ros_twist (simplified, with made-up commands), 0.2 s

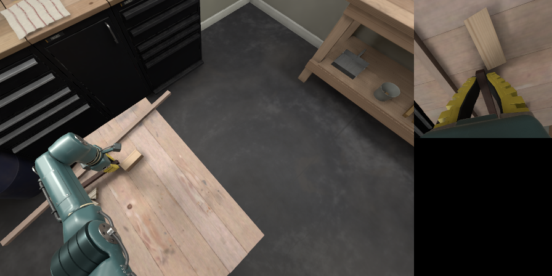R 320 423 31, 1 0 -100, -62 -79 -1, 13. Base. Camera 255 12 730, 35 8 -93, 22 -98 0

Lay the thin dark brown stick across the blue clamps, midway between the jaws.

twist: {linear: {x: -0.003, y: 0.001, z: 0.106}, angular: {x: 0.01, y: 0.03, z: 1.54}}
gripper: {position: 0.006}
cmd_vel: {linear: {x: 0.000, y: 0.000}, angular: {z: 0.00}}
